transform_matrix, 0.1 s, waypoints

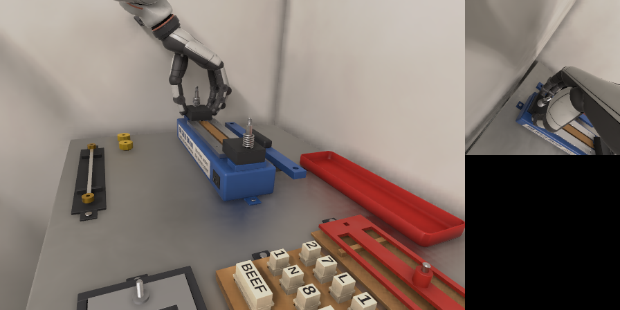R 726 186 89, 0 0 -100, 95 -30 0, 49, tips 22 30 176, 29 101 178, 5 100 178, -18 99 173, -39 97 155. Base. Camera 270 -430 266, 64 67 -38, 73 -68 5
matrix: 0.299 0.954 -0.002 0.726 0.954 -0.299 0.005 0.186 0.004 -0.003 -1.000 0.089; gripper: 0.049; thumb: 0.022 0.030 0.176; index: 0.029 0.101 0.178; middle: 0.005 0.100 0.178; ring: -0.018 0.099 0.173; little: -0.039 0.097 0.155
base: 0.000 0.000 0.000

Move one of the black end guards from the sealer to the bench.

matrix: 0.298 0.955 -0.008 0.727 0.955 -0.298 -0.006 0.186 -0.008 -0.006 -1.000 0.099; gripper: 0.034; thumb: 0.022 0.048 0.173; index: 0.029 0.090 0.176; middle: 0.006 0.096 0.176; ring: -0.018 0.097 0.173
base: 0.000 0.000 -0.001
